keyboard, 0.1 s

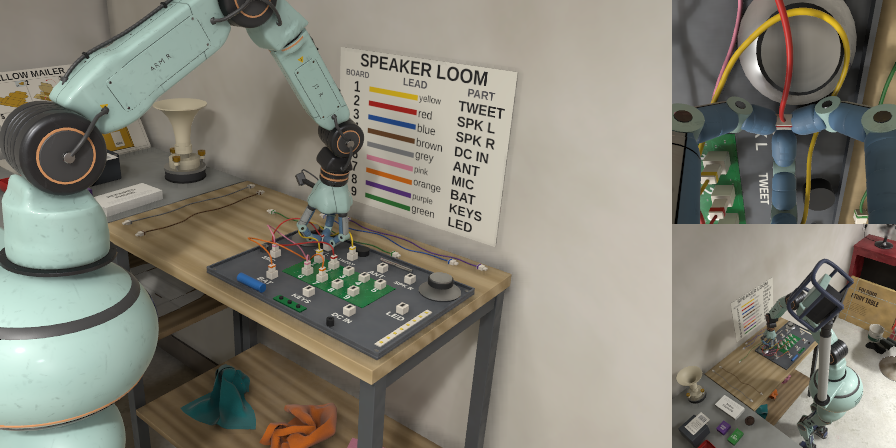R -16 583 1270, -13 99 12, 94 8 32, 7, tips 0 -13 132, 11 7 132, -7 4 130. Base. Camera 603, 1 39 92, 100 -2 0

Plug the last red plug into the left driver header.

> d1 r1 s1 k1 l1 x7 thumb 0 1 -1
